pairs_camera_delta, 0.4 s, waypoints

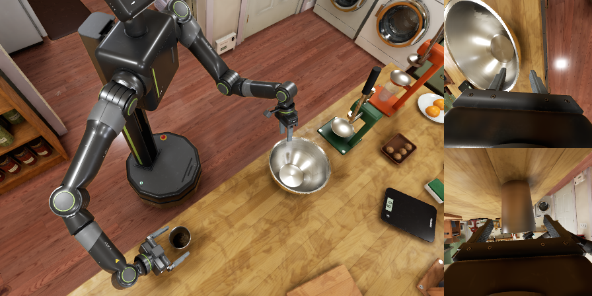R -169 342 990, 63 -26 73, -67 -67 33, 110. L 275 -57 1169, 14 75 65, -33 -58 74, 50. Camera 1984, 6 -48 -87

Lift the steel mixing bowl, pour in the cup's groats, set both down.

R: position x=+17 y=-4 z=+30 rotation rx=-0.1 ry=+0.0 rz=+0.0 | L: position x=+6 y=+27 z=+22 rotation rx=-0.1 ry=-0.1 rz=-0.4
